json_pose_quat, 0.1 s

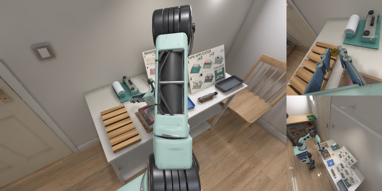R 509 -121 161, 68 47 -57, 53 -85 -7, 24. Base. Head -29 46. Camera -9 96 766, 61 -33 -72, -48 -88 0
{"arm": {"position": [0.509, -0.121, 0.161], "rotation": [0.157, -0.855, -0.230, -0.438], "gripper": 0.024}, "base": [0.000, 0.000, 0.000], "head": [-0.500, 0.799]}

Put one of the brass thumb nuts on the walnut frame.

{"arm": {"position": [0.468, -0.138, 0.144], "rotation": [0.148, -0.851, -0.246, -0.441], "gripper": 0.012}}
